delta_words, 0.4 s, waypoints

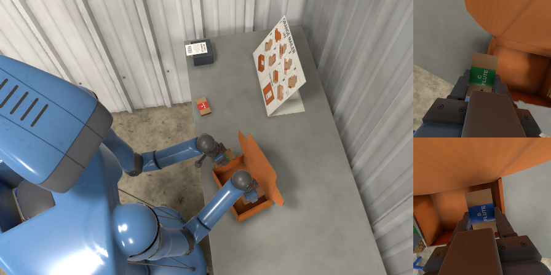R 92 1505 527, 19 98 10, 45 0 -89, 54. L -26 1503 698, 27 95 15, 48 1 -88, 54. Base. Camera 2404, -6 88 47, 100 6 0

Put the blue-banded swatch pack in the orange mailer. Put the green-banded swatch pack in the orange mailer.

R up 1 close 2 L right 55 near 48 tipnear 1 cw 2 tipleft 1 close 3 B500500500
